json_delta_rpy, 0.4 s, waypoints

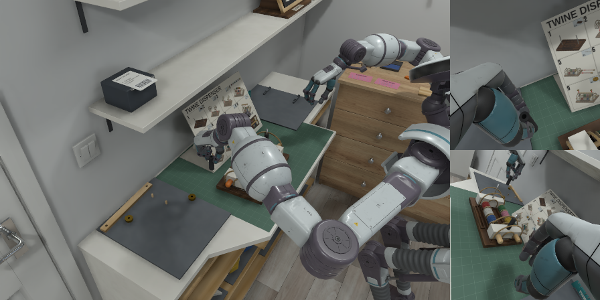R 624 -2 213, 7 16 -98, 41 89 18, 28, tips 21 34 153, 30 82 155, 6 82 154. L 669 588 197, 7 -15 -99, -94 -34 -1, 5, tips 21 -40 153, 24 -74 155, 9 -55 79. Base. Camera -92 1229 1034, 57 -53 -63, -69 -73 -1

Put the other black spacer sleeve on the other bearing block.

{"right": {"position": {"x": 0.1, "y": 0.1, "z": 0.0}, "rotation": {"roll": 0.0, "pitch": -0.1, "yaw": 0.0}, "thumb": {"thumb_x": 0.1, "thumb_y": -0.1, "thumb_z": 0.0}, "index": {"index_x": -0.3, "index_y": 0.5, "index_z": 0.0}}, "left": {"position": {"x": -63.5, "y": -107.2, "z": 26.0}, "rotation": {"roll": -0.5, "pitch": 1.1, "yaw": -1.2}, "grip": 0.00, "thumb": {"thumb_x": 2.3, "thumb_y": -8.9, "thumb_z": -2.1}, "index": {"index_x": 0.8, "index_y": 8.8, "index_z": -2.4}, "middle": {"middle_x": 0.0, "middle_y": 0.0, "middle_z": -0.1}}, "base": {"forward": 0.0, "left": 0.1, "turn_left": 0.0}}
